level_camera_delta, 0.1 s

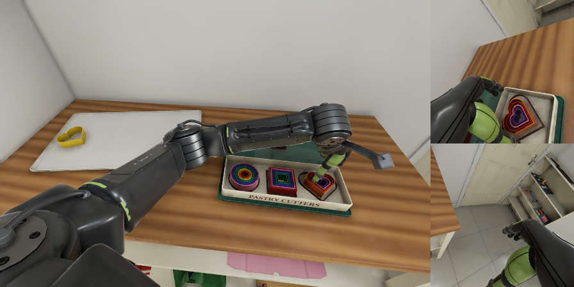R 570 252 -54, 0 100 1, 86 -1 52, 96, tips 15 -12 123, 21 106 124, 4 106 125, -13 107 122, -28 104 102. L 309 433 346, 0 100 0, -81 0 -59, 90, tips 15 5 125, 24 -100 126, 6 -99 126, -10 -40 66, -22 -40 60. Base. Head 30 44. Camera 522, 0 69 72, 100 0 0

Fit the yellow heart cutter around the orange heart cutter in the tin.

R500500500 L466500511500494500502t500501500i500499500m500498500r500500500l500500500 B500500500 E501500
